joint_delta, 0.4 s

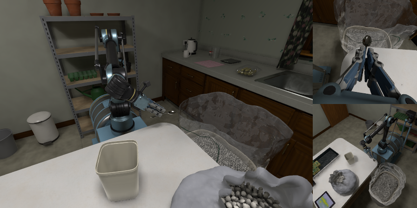R joints 13 -12 107 50 92 88, 706 96 1008, 13 75 -65, 99 -17 0, 6. Camera 1275 -228 1425, -76 41 -50, 48 88 -1

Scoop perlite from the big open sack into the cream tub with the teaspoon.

R367575465478520479494
